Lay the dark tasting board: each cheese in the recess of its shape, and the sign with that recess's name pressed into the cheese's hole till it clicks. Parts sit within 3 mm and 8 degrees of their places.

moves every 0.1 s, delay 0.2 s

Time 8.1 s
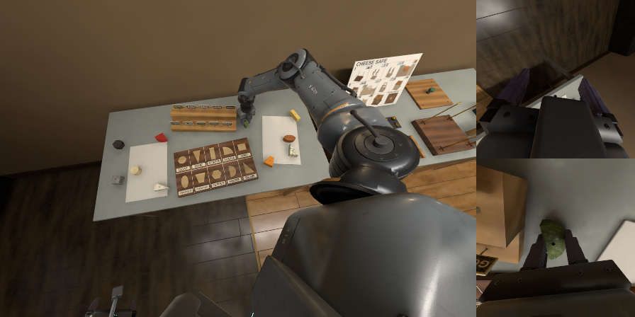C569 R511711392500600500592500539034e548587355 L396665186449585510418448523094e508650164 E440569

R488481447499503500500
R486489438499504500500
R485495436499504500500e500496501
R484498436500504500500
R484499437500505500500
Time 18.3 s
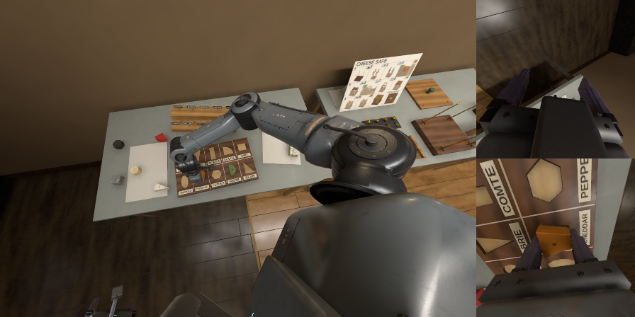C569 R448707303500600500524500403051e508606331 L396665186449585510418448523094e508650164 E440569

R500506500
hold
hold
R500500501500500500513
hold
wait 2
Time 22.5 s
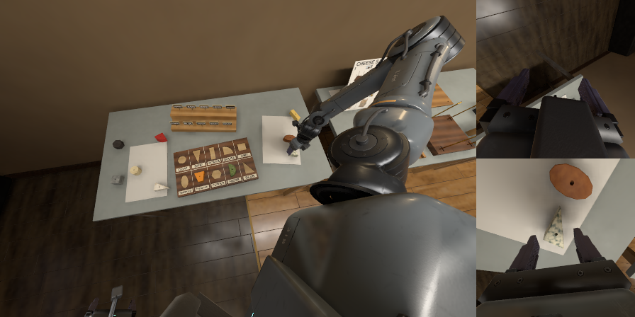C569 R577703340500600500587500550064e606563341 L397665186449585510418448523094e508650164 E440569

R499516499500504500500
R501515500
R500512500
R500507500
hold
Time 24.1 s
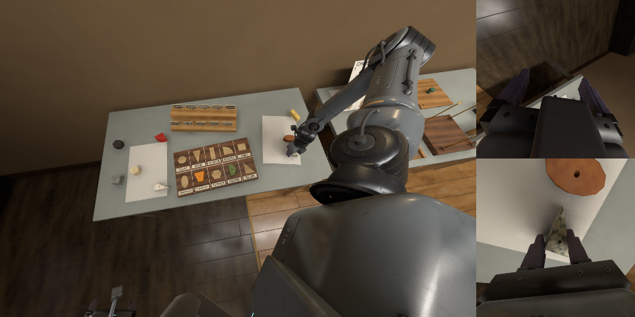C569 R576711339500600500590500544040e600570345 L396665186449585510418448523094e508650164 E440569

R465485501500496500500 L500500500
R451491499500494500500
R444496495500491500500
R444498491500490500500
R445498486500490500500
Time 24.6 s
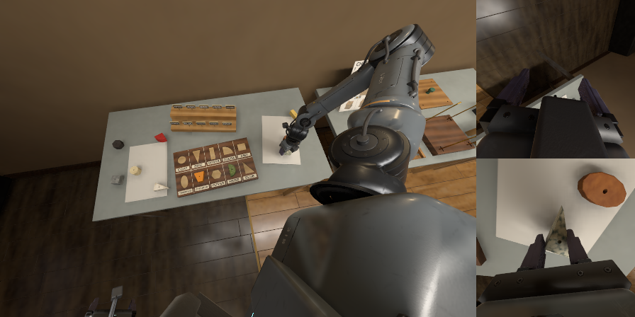C569 R559705339500600500586500551040e596572347 L396665186449585510418448523094e508650164 E440569

R446498481500489500500
R448498476500489500500e458519512
R452498471500489500500
R456498467500490500500
R462500464500492500500
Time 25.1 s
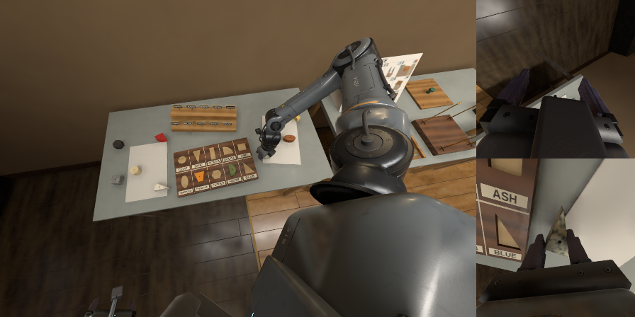C569 R529704329500600500574500567040e575583354 L396665185449585510418448523094e508650164 E440569

R472504470500495500500
R483507479500497500500
R493505489
R498501497
hold
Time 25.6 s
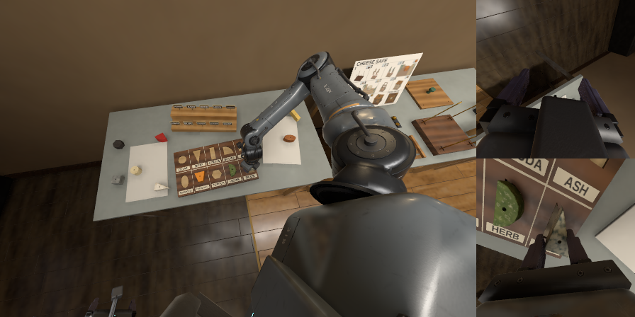C569 R513706314500600500566500575040e560591354 L396665185449585510418448523094e508650164 E440569

hold
R500503500
R500507500
R500509500
R500510501
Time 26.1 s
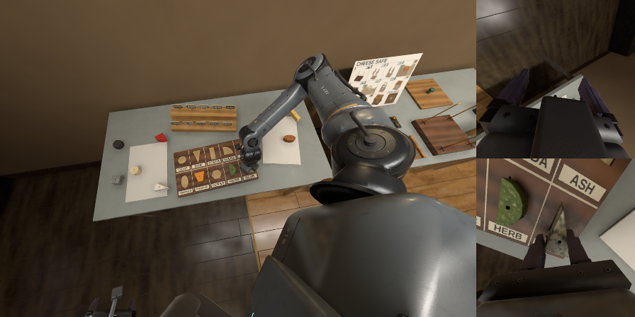C569 R513707313500600500566500575040e558593354 L397665186449585510418448523094e508650165 E440569

hold
hold
hold
R500501499500500500520
hold
hold
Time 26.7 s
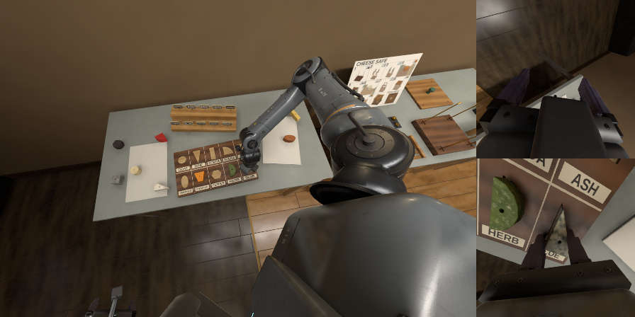C569 R513710314500600500566500575040e558594353 L396665186449585510418448523094e508650165 E440569

hold
hold
hold
hold
hold
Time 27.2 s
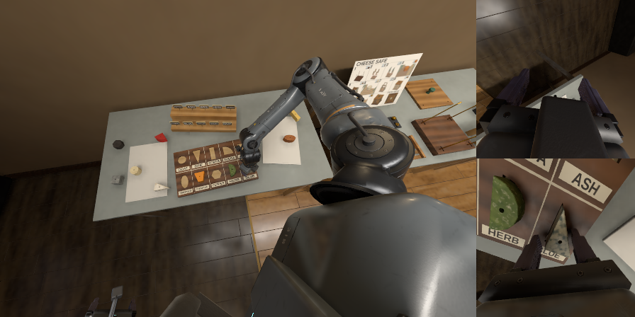C569 R513710313500600500566500575060e557594353 L397665186449585510418448523094e508650165 E440569

R500492501
R500478500
R505473511500498500500
R515480530500494500500
R525490543499491500500
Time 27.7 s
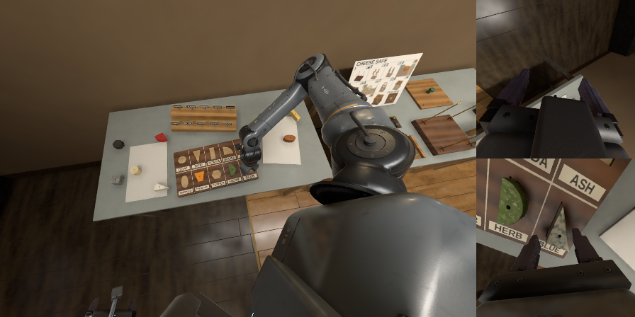C569 R513703315500600500565500576060e561590354 L396665185449585510418448523094e508650165 E440569

R532496546500489500500
R537499544500487500500
R541500540500487500500
R544500537500486500500
R547501534500485500500
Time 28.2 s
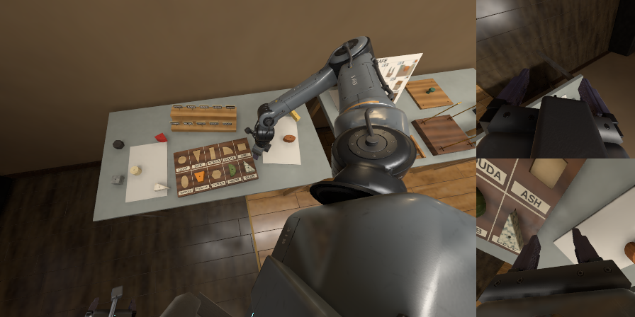C569 R532700339500600500547500588060e584578352 L396665186449585510418448523094e508650165 E440569

R549502531500486500500
R550502528500486500500
R551503526500487500500
R551505524501489500500
R546505519501491500500e515493491 Le501500499
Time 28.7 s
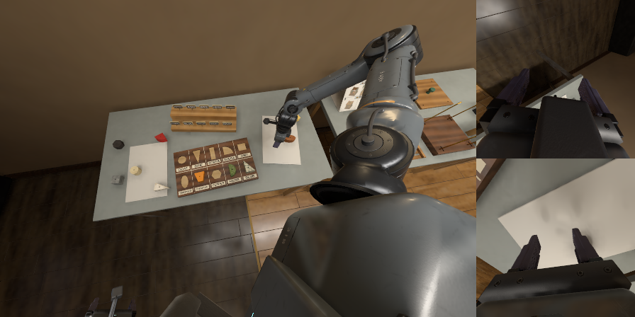C569 R559701356500600499522501598060e599569346 L397665186449585510418448523094e508650165 E440569

R536504514500493500500
R522502509500496500500
R510501503
hold
R499500500500500500500
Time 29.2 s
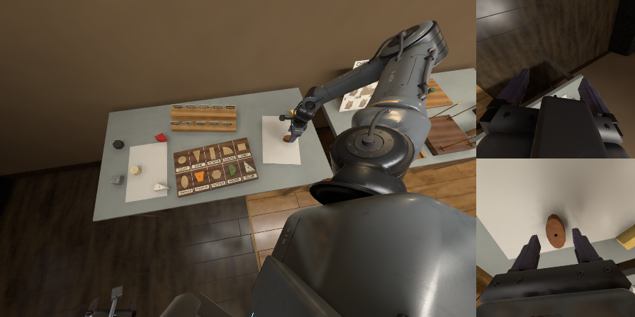C569 R576703363500600500511500599060e604566343 L397665186449585510418448523094e508650165 E440569

R499500500
R499505500500502500500
R500514499500506500500
R500519500500507500500
R499519500500504500500
R499514500500502500500
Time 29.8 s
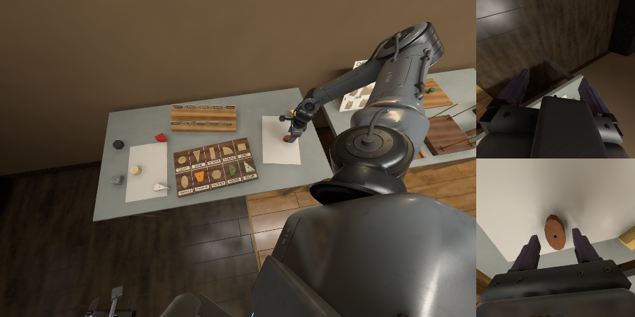C569 R576707362500600500517500599060e600569345 L397665186449585510418448523094e508650164 E440569

hold
R501501500
R501500500
hold
R500500500500500500474
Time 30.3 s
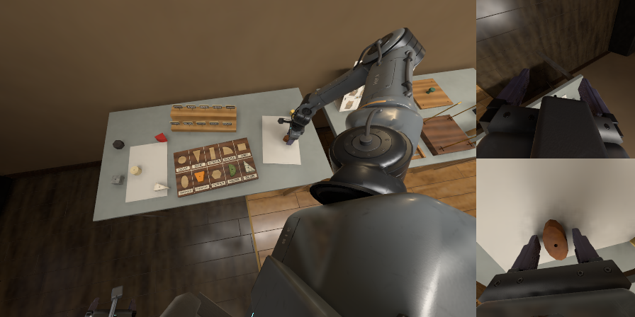C569 R576712362500600500520500598060e598571347 L397665186449585510418448523094e508650164 E440569

R500500500
hold
hold
hold
hold
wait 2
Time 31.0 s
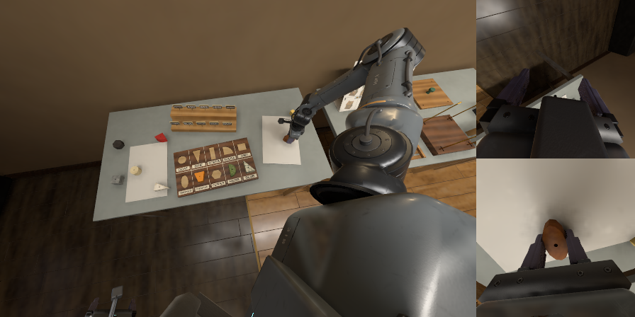C569 R576712362500600500520500598037e598571347 L396665186449585510418448523094e508650165 E440569

R495494498
R486483494500501500496
R472478488500504500500
R456481481500508500500
R445486477500510500500
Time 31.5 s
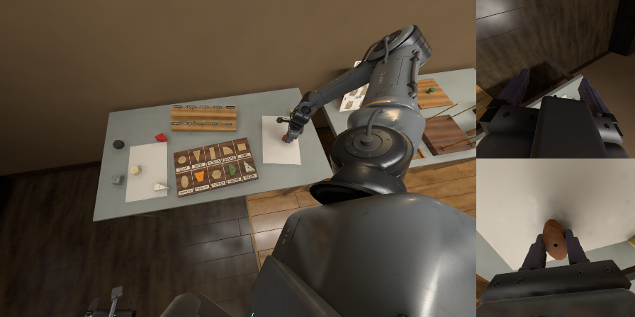C569 R569706359500600500522500597037e600569345 L397665186449585510418448523094e508650165 E440569

R441488475500512500500
R442489475500513500500
R443490475500514500500
R442492475500515500500
R442495475499516500500e453515514
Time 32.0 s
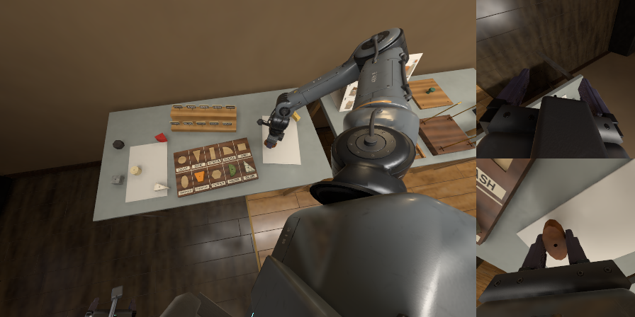C569 R538699346500600500545500590037e589575351 L397665186449585510418448523094e508650164 E440569

R441497475499516500500e447516512
R441498476500517500500e446517508
R443500474500517500500
R442500474500517500500
R442500475500517500500
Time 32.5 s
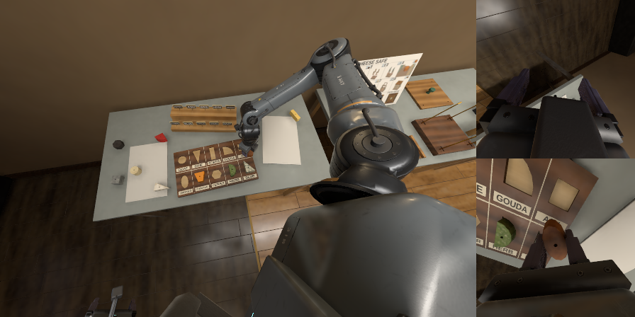C569 R505697332500600500570500572037e561584356 L396665186449585510418448523094e508650164 E440569

R442500475500517500500
R442500474500517500500
R442500474500517500500
R442500475501516500500e445509477
R442500475501515500500
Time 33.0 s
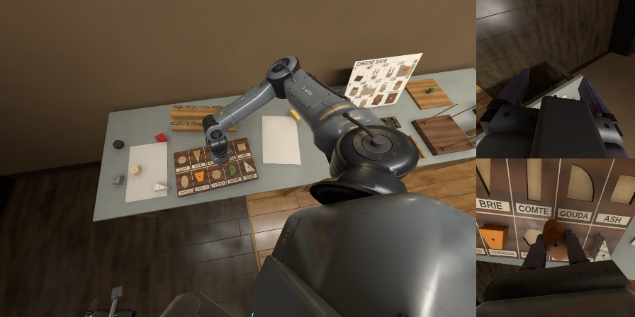C569 R473697318500600499589500545037e530593349 L396665185449585510418448523094e508650164 E440569

R441499475500515500500
R442499475500514501500
R442502475500513501500
R443506475500512500500
R454513480500509500500
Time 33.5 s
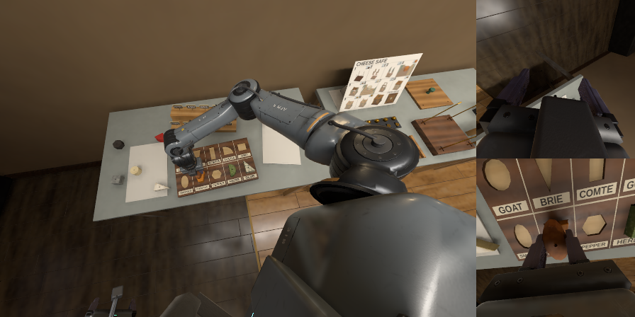C569 R440698304500600500598500519037e501598330 L397665186449585510418448523094e508650164 E440569

R474523489501505501500
R491523498501503501500
R499512501
hold
hold
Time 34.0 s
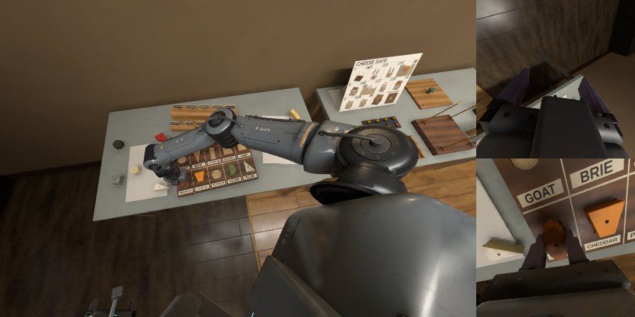C569 R427706298500600500600500509037e489602313 L397665185449585510418448523094e508650164 E440569

hold
hold
R500503501500499499500
R500507500500498499500
R500510499
R500510500
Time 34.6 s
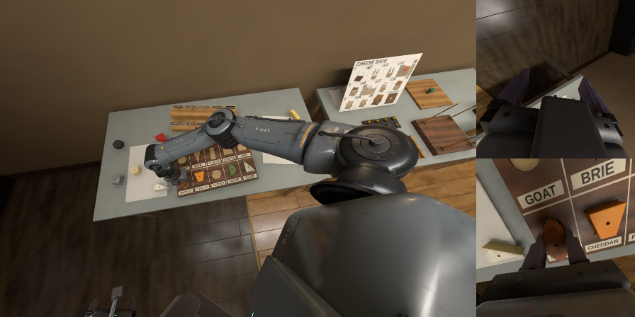C569 R427707298500600500600500509037e489603312 L397665186449585510418448523094e508650164 E440569

R500506501
hold
hold
R500500500
hold
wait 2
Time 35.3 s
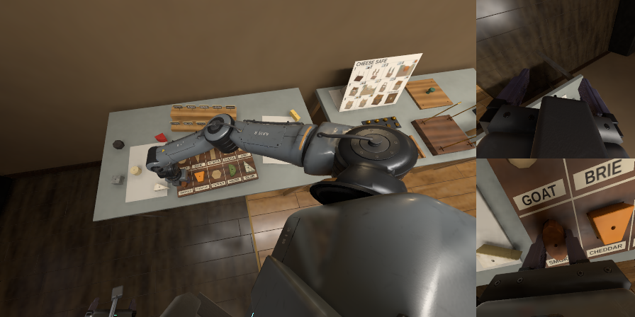C569 R427710298501600500599499510037e489604309 L397665186449585510418448523094e508650164 E440569

R500500500500500500513
hold
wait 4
R500499500
R499488500
R500474501
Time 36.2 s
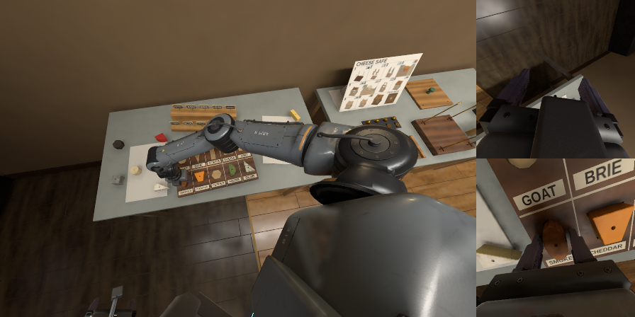C569 R427710298501600500599499510050e489604309 L396665186449585510418448523094e508650165 E440569

R515474511500499500500
R533483522500498500500
R546493531500497500500
R551498533499497499500
R552501533499497499500
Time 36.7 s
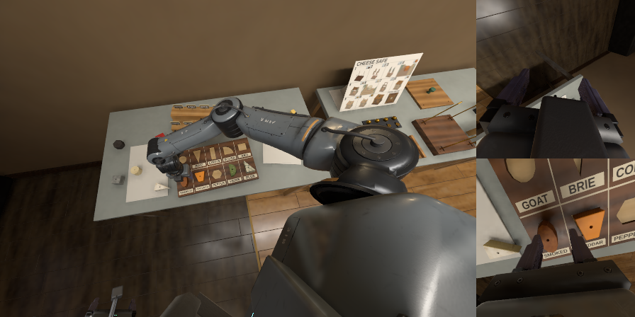C569 R436700305500600500599500513050e501599329 L397665186449585510418448523094e508650165 E440569

R550501533500496500500
R550500534500496500500
R551500534500496500500e547488527
R551501534500495500500
R551500533499495500500
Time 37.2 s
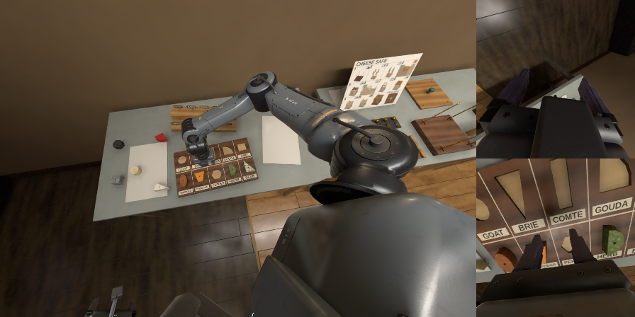C569 R464700324500600500598500519050e528596348 L396665186449585510418448523094e508650165 E440569

R551500533499496499500
R550500534500496500500
R550500534500495500500
R551500534500495500500
R551501533500495500500
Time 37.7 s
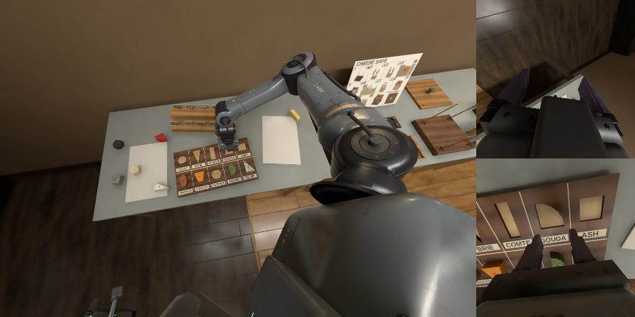C569 R490700340500600500596500527050e550590354 L396665186449585510418448523094e508650165 E440569

R550501533500496500500
R550500534500496500500
R551500534500495500500
R550501534500495500500
R550502534500495500500
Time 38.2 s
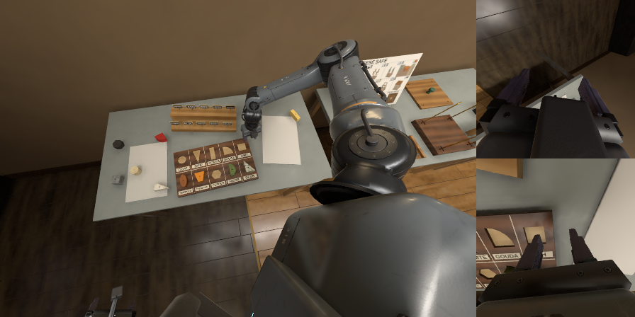C569 R522700361501600500593500537050e578580354 L396665186449585510418448523094e508650165 E440569

R550502533500496500500
R551502533500496500500
R551502534501496500500
R550503534501496500500
R550503534500496500500
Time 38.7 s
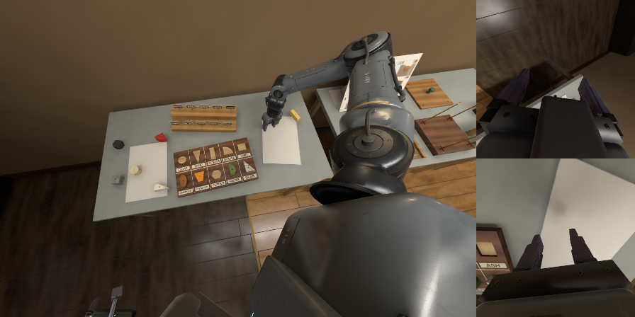C569 R547701378500600499590500544050e588575351 L397665186449585510418448523094e508650165 E440569

R550502534500497500500
R550502533500497500500
R549502532500497500500
R541501527501498500500
R530501521501498500500
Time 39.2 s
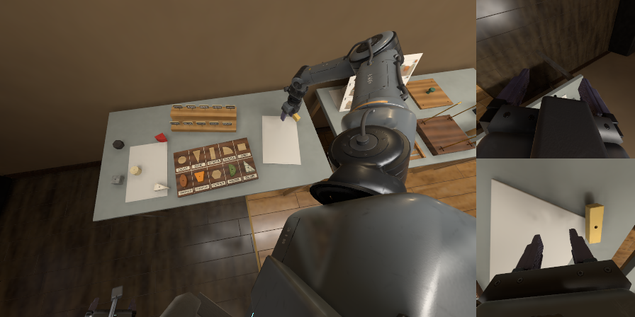C569 R578702398500600499586500551050e590576350 L397665186449585510418448523094e508650165 E440569

R518501512
hold
hold
hold
hold
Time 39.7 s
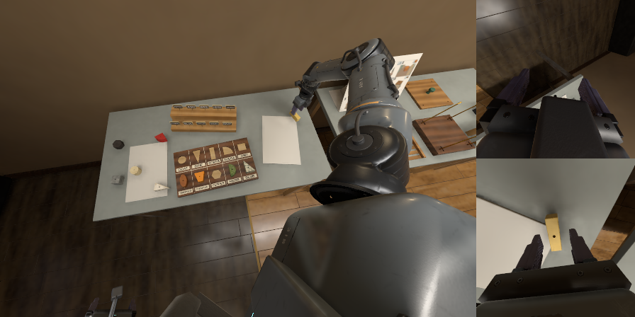C569 R590703406500600500585500553050e589579350 L397665186449585510418448523094e508650165 E440569

R500504498500502500500
R500509495500503500500
R500514495500503500500
R500516498500503500500
R499515500
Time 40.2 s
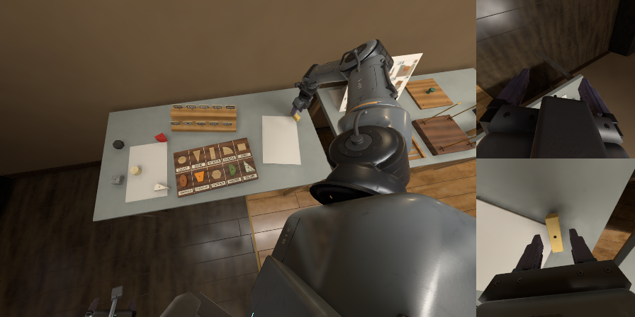C569 R590706404500600500587500550050e588581350 L397665186449585510418448523094e508650165 E440569

R500512500
R500507500
hold
hold
R500500500500500500470
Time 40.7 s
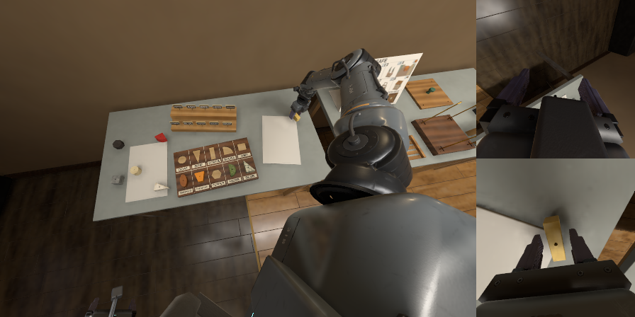C569 R589711404500600500587500549050e585586350 L396665186449585510418448523094e508650165 E440569

hold
hold
hold
hold
hold
R499498499
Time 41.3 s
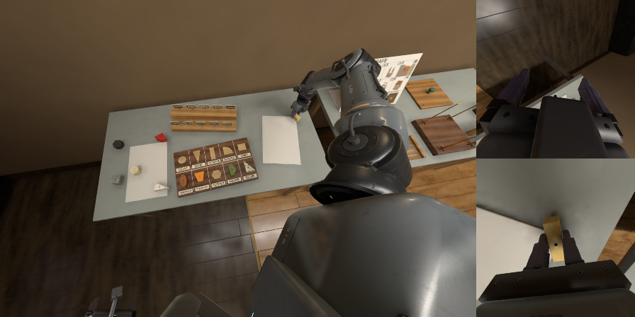C569 R589712404500600500587500549024e585586350 L397665186449585510418448523094e508650165 E440569

R492490496
R482483492500501500496
R467486484500502500500
R454493476500502500500
R447497473499502500500
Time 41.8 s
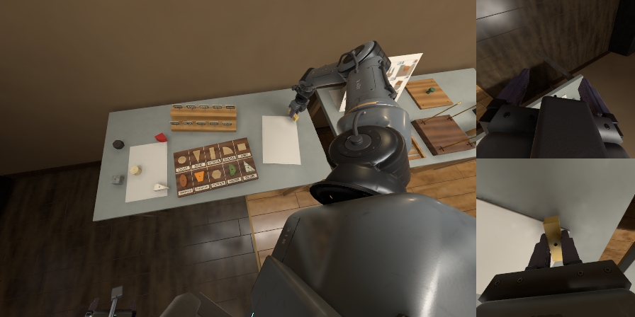C569 R581706400500600500588500547023e589579350 L397665186449585510418448523094e508650164 E440569

R447499473499503500500
R447499473500504500500
R447499473500504500500
R446499473500503500500
R447499473500503500500
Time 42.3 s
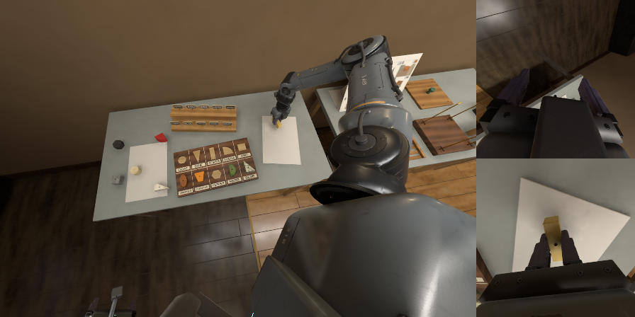C569 R555705387500600500590500543023e588578351 L397665186449585510418448523094e508650164 E440569

R447499473499504500500
R447499473499504500500e475511505
R447499473500504500500e471511505
R447499473500504500500e468512504
R448499473500504500500
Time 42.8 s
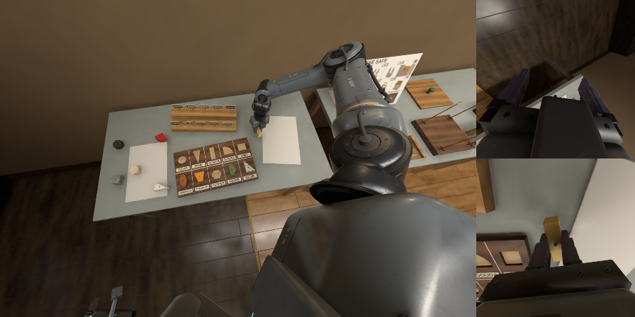C569 R522705370500600500594500535023e574585354 L397665186449585510418448523094e508650164 E440569

R447499473500504500500
R447499473500504500500
R447499473500504500500
R447499473500503501500
R447499473500503500500
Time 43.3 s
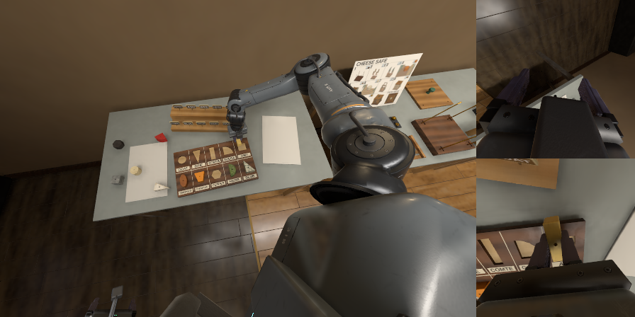C569 R492704355500600500596500528023e553593354 L396665186449585510418448523094e508650164 E440569

R448499473500503500500
R450500474500502500500
R462505480500501500500
R474507487500501500500
R488505494e486501494
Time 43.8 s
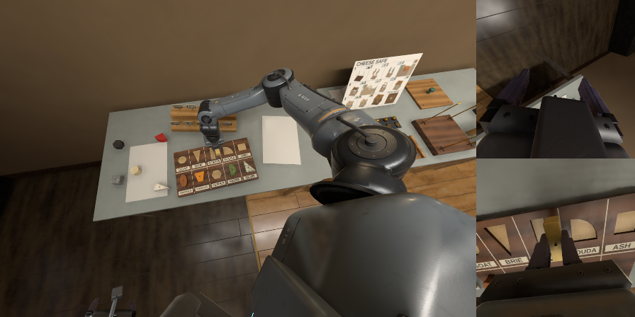C569 R465705341500600500597500524023e529600346 L396665185449585510418448523094e508650164 E440569

R496501499
hold
R501500500
hold
hold
